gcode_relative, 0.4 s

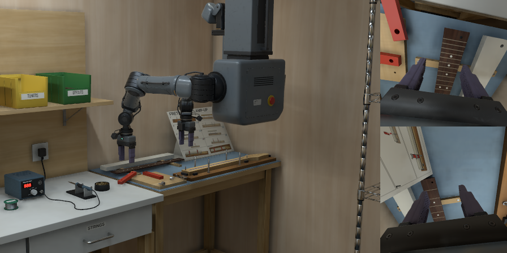R 585 -204 1012, 0 0 -100, -100 0 0, 60. L 612 185 977, -1 -1 -100, 100 0 -1, 70. Base. Camera -1530 1867 1588, 70 -70 -16, -70 -71 1

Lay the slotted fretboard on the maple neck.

T1 G91 G1 X40.2 Y37.4 Z-31.9
T2 G91 G1 X16.4 Y12.0 Z-0.9
